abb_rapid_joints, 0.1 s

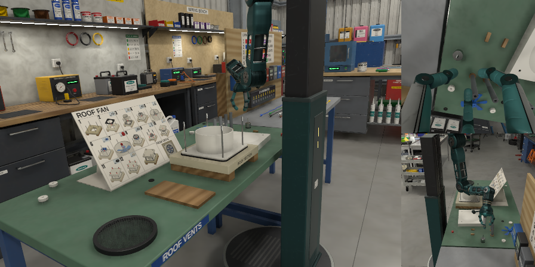R joints 38 3 103 -34 -85 -122, 315 -261 926, 0 1 -100, 17 99 1, 46, tips 0 -31 153, 27 15 153, -27 16 153. Torso joints 825. Base. Camera -502 1217 1233, 59 -77 -26, -80 -59 -6
MoveAbsJ [38.2,3.0,102.7,-34.0,-85.4,-121.9], vmax, fine, tool0;
g_MoveTo 46.0;
Set_thumb [0.0,-31.4,152.6];
Set_index [26.8,15.5,152.8];
Set_middle [-27.4,15.8,152.6];
Set_torso [825.4];
Set_base [0.0,0.0,0.0];

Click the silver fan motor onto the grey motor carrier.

MoveAbsJ [42.3,5.0,95.2,-35.4,-81.2,-117.5], vmax, fine, tool0;
Set_thumb [0.0,-31.4,152.0];
Set_index [26.7,15.4,152.9];
Set_middle [-27.6,15.3,152.7];
